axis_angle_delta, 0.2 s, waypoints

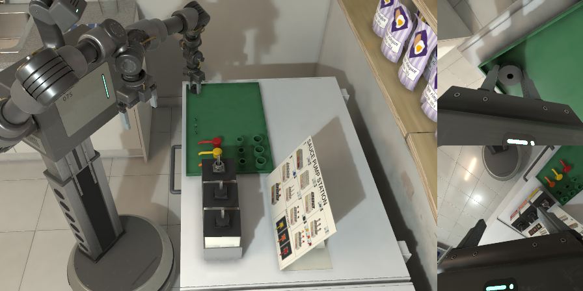R 313 48 542, 0 0 -100, 0 100 0, 110. L -19 720 20, 0 1 -100, 100 -10 0, 45. Base. Camera 1050 -587 1434, -39 55 -74, 82 58 0

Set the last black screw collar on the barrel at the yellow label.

right position: 0.0 0.0 0.0
left position: 0.3 -0.2 1.9; rotation: -0.08 0.01 1.00 0.3; gripper: 3.9
base: 0.0 0.0 0.0
